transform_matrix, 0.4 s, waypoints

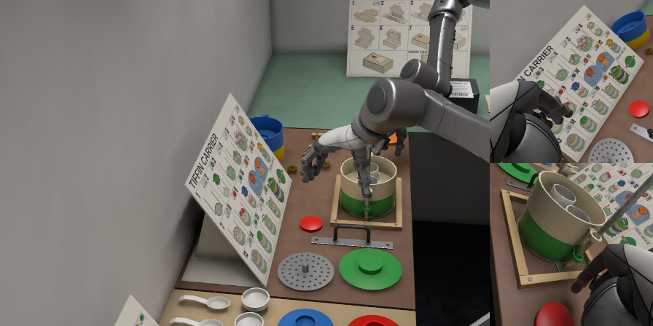R 510 -159 40, 1 1 -100, 71 71 1, 48, tips 11 7 134, 16 95 136, 7 47 80, -11 44 71. L 606 296 262, 0 0 -100, -91 42 0, 104, tips 9 10 133, 25 -112 135, 6 -113 135, -11 -113 131. Base. Camera 539 1319 950, 21 -82 -53, -98 -20 -7
right matrix: -0.707 0.708 0.014 0.510 0.708 0.707 0.007 -0.159 -0.005 0.014 -1.000 0.040; gripper: 0.048; thumb: 0.011 0.007 0.134; index: 0.016 0.095 0.136; middle: 0.007 0.047 0.080; ring: -0.011 0.044 0.071
left matrix: -0.421 -0.907 0.001 0.606 -0.907 0.421 -0.001 0.296 0.000 -0.001 -1.000 0.262; gripper: 0.104; thumb: 0.009 0.010 0.133; index: 0.025 -0.112 0.135; middle: 0.006 -0.113 0.135; ring: -0.011 -0.113 0.131
base: 0.000 0.000 0.000

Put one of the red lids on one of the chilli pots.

right matrix: -0.713 0.701 0.017 0.510 0.701 0.713 0.014 -0.158 -0.002 0.022 -1.000 0.019; gripper: 0.039; thumb: 0.013 0.013 0.134; index: 0.016 0.088 0.136; ring: -0.011 0.044 0.070
left matrix: -0.421 -0.907 0.001 0.606 -0.907 0.421 -0.001 0.296 0.001 -0.001 -1.000 0.262
